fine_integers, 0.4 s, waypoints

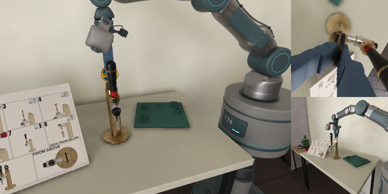R 722 -121 305, -1 1 -100, 8 100 1, 5. Base. Camera 823 519 497, -32 -84 -43, -93 36 -2
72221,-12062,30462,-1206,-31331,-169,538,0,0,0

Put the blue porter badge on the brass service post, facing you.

72197,-12030,30435,-1208,-31341,-162,2038,2,-11,0
